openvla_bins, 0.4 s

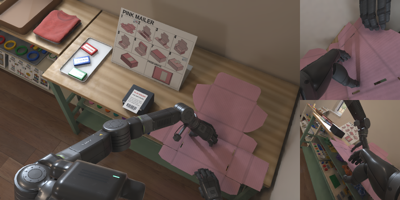R 211 350 1176, -14 1 99, -19 -98 -2, 52, tips 15 13 124, 21 81 125, 4 81 125, -12 81 122, -27 83 110. L 239 183 1271, 8 40 91, -89 -38 25, 86, tips 15 5 124, 21 -95 125, 4 -96 125, -12 -97 122, -27 -97 106. Base. Camera 1924, 1 -54 -84

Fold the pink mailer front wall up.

129 128 129 128 128 128 139 128 128 128 128 128 128 128 128 128 128 128 128 128 128 128 128 128 128 128 128 128 188 127 126 128 128 128 128 128 128 128 128 128 128 128 128 128 128 128 128
